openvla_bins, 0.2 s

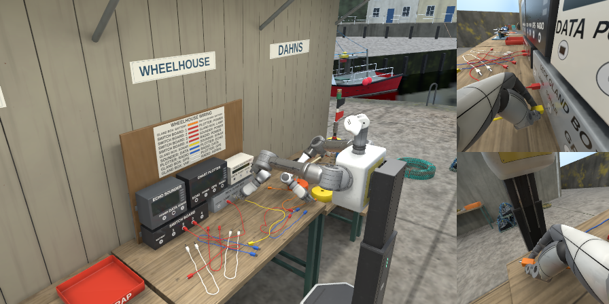R 568 321 2146, 76 57 32, 11 37 -92, 3, tips 16 36 134, 18 61 135, 7 49 68, -11 46 60. L 72 310 2179, -44 65 62, 59 -31 74, 1, tips 17 -38 133, 17 -63 134, 7 -48 67, -11 -46 60. Base. Camera 1168, -3 -92 -38

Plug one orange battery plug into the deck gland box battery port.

128 128 128 128 128 128 0 128 128 128 128 128 128 128 128 128 128 128 128 130 129 126 133 130 134 1 128 128 128 128 128 128 128 128 128 128 128 128 128 128 128
